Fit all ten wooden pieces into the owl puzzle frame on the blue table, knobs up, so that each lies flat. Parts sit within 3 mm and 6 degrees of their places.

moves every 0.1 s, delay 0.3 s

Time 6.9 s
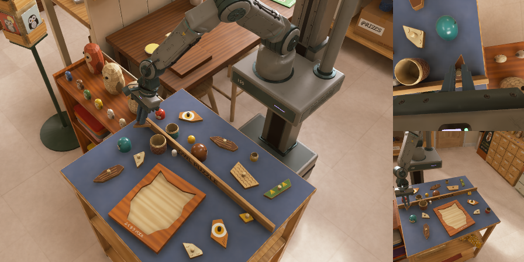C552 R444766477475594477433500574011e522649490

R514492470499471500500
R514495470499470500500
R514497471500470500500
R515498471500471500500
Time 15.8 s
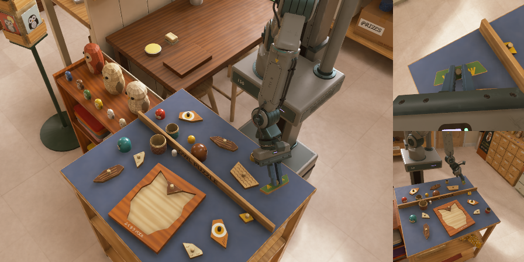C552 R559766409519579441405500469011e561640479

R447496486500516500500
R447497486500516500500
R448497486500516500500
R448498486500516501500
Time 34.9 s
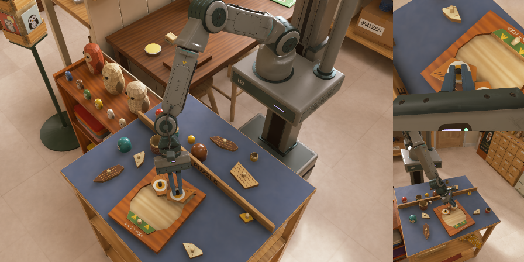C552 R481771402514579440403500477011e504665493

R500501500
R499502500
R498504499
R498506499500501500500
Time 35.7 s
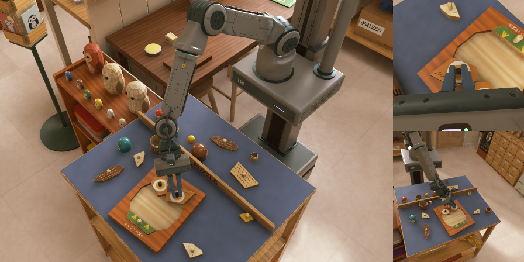C552 R481774401514579440402500478011e503667493

R501501500500500500510
R501501500500500500508
hold
R500500500
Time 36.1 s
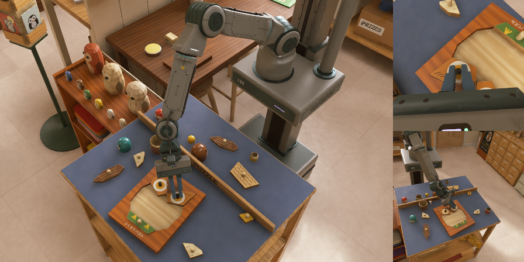C552 R481776401513579440402500478019e503668493

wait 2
R500491500
R501482500
R507476498501503500500
R515476496502508500515
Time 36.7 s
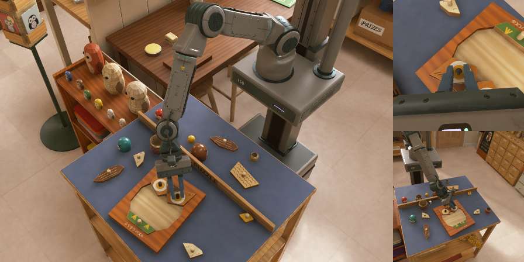C552 R481776402513579440402500478019e503667493

R524482493503513500500
R531490492504517500500
R534496491504518500500
R535498491504518500500
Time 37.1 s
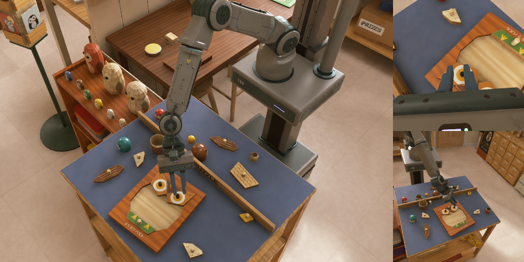C552 R486766400509580440401500486032e512657491

R534499492504519500500
R534499492504519500500
R532500492504517500500
R529500492504516500500
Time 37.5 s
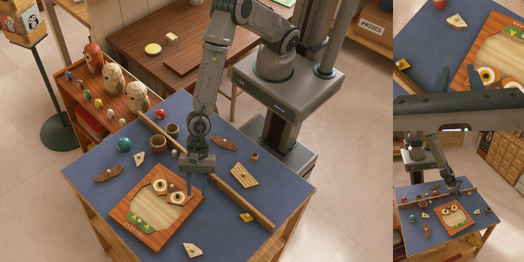C552 R500764397494583444401501512034e529650483

R529500493503516499500
R530500492503516499500e572507476
R531502493503516499500e576514477
R532502492503517498500e580522479
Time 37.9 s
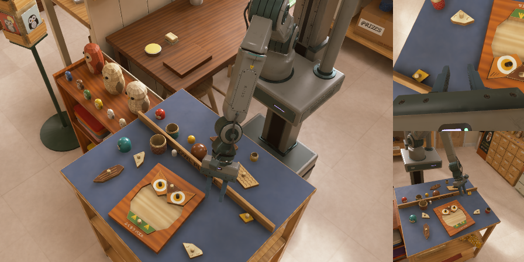C552 R513764393481586452407500537034e556648470

R534502491503518498500e578528484
R533504491503518499500e569533488
R528507493503515499500e553531492
R518511496502510499500
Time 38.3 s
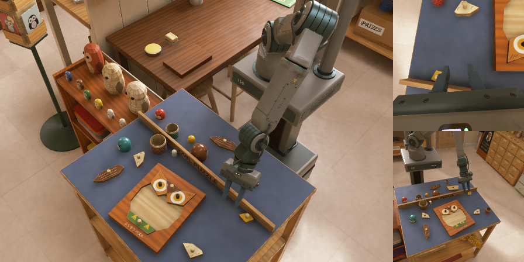C552 R526765390473588461419501558034e588656462

R508512498500505499500
R502507500500502500500
R500502500
hold
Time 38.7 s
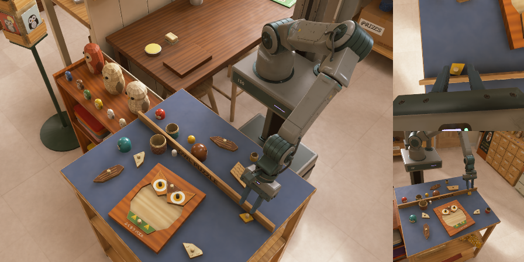C552 R537769388468590470431500572034e603666459

hold
R499506498502499498500
R499512497503499496500
R498519495505499494500
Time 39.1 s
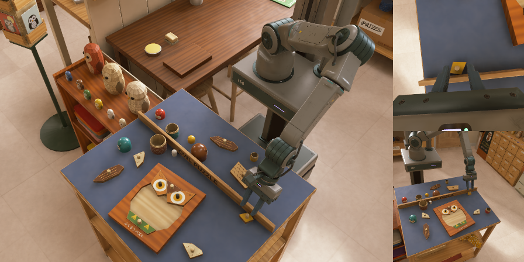C552 R537770387468590470432500573034e603667459

R498520495505499494500
R499517497504499496500
R499511499502500498500
R501506500
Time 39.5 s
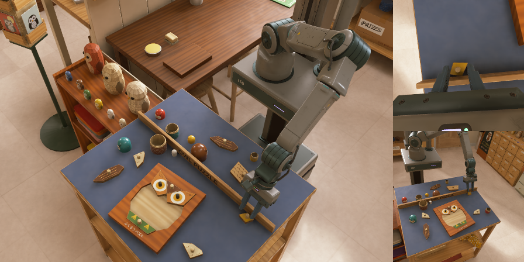C552 R537776386474593475431500572034e598671455

R500502500
hold
R500499500500500500466
R500500500
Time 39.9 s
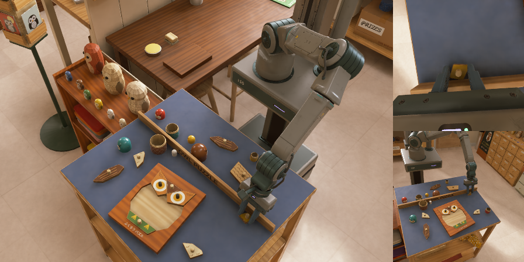C552 R536780385477595478431500572034e597674453

hold
hold
hold
hold
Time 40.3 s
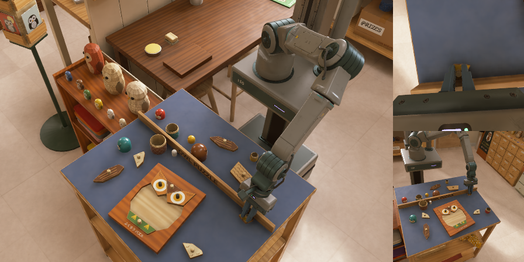C552 R536780385477595478431500572011e597674453

R499492500
R498483499
R498473498
R497468498
R495471499500497500500
R489477502500494500500
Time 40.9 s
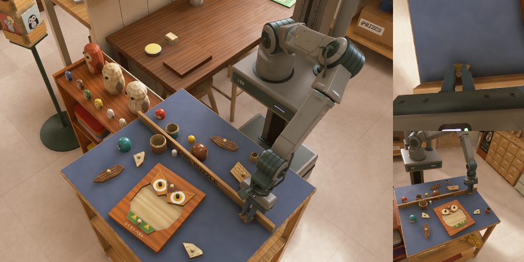C552 R536775385477595478431500572011e598671455

R475484506500487500500
R462489508500480500500
R454493510500476499500
R453497510499475499500
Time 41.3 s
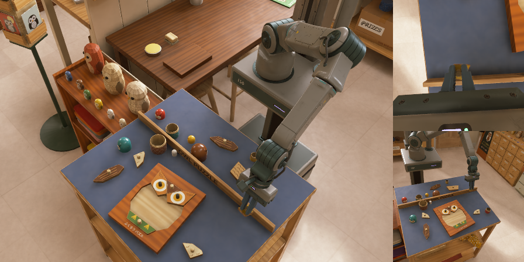C552 R532764385478595476426500567011e593664458

R454498510499475500500
R454499511500475500500
R454499511500475500500
R454501511500475500500
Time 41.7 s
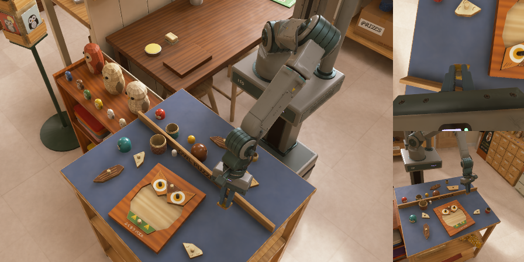C552 R513762389488595470408500538011e569657460

R454502511500475500500
R455503511499475500500
R454504512499475500500
R456507512500475500500
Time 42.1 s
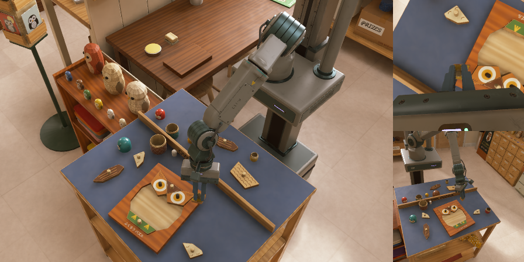C552 R494762394499595468400500502011e547660462

R462515510500479500500
R471521507499484500500
R484520504499491500500
R494515502500497500500
